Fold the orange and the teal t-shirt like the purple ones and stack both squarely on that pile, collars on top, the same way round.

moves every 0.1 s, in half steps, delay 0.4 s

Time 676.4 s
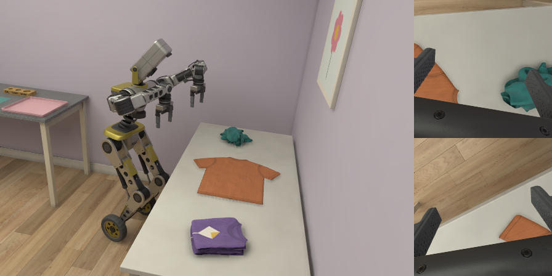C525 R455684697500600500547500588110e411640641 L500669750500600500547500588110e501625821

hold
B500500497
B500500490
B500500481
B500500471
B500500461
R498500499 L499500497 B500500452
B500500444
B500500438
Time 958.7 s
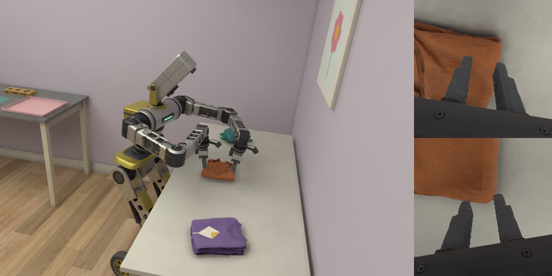C525 R517719646515598514497514401027e481668572 L555719641490598518474514404027e548667703

R502504497502508501500 L498504496
R501502498500504500500
L498500499
R499500502500500500500
hold
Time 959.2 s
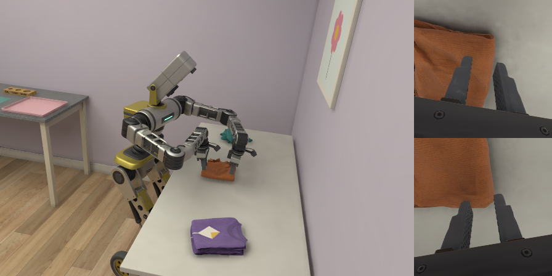C525 R517721645517598514482517403027e479670571 L553721639490598519474516405027e547668700

R501500503500500500479 L500500500500500500479
R503502506501500498500 L500502507
R506504513 L501504514496500502500
R510506522501500498500 L500504523495498504500
R514506531502500497500 L501506531494498506500
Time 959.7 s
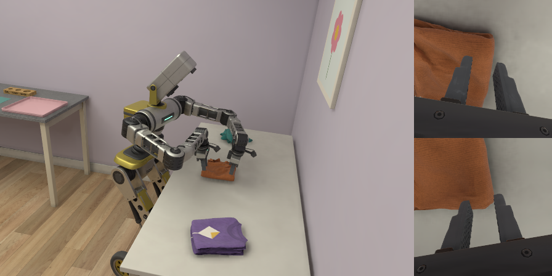C525 R517721645517598514480517403027e479670571 L553722639490598520474516405027e547668700

R516508537503502495500 L502508533494498506500
R515508541503502495500 L502508536494498506500
R515508541501500494500 L503508539493496508500
R512510539502500497500 L503508539493496508500
R509510540502500497500 L506508538
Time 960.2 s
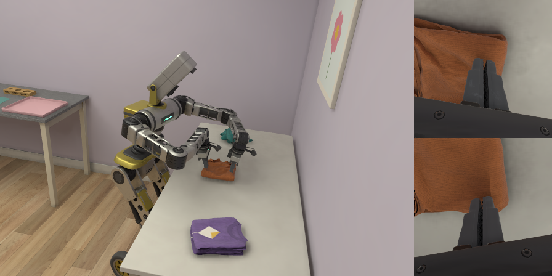C525 R520723650519597515481519404003e482672575 L553723645486598516475512404002e548669706

R508510539 L508510539499500502500
R508510539 L508510539
R508510539 L508508539
R509508537 L507508536
R508506535 L508508535
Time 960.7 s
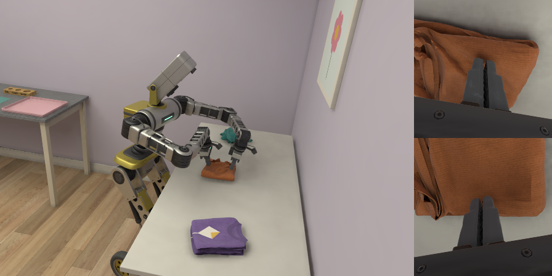C525 R523725661523596517481521404003e487674583 L554725655481598511477506403002e549672719

R506504534 L506506534
R504504533 L507504532
R505504531 L507502532
R506504529 L506502529
R506504529 L505504528
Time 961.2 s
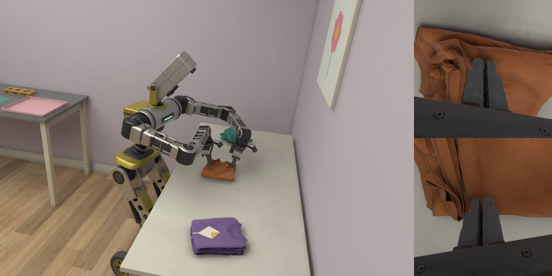C525 R526727671523596517481521404003e492676593 L557727665481598511476506403002e548672728

R505504528503502499500 L506506529
R505504528507500500500 L506506529
R506506526508500498500 L506508526
R506508526508500498500 L506508526
R504508525510500499500 L504508525
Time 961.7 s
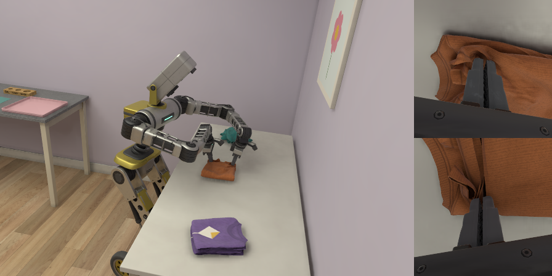C525 R527729680523596517481521404003e494676601 L558728673481598511476506403002e547672736

R504504525508500498500 L504506525
R506500526505500499500 L505502524
R506500526 L507500525
R505500524503500499500 L505500524
R502498520 L504498521
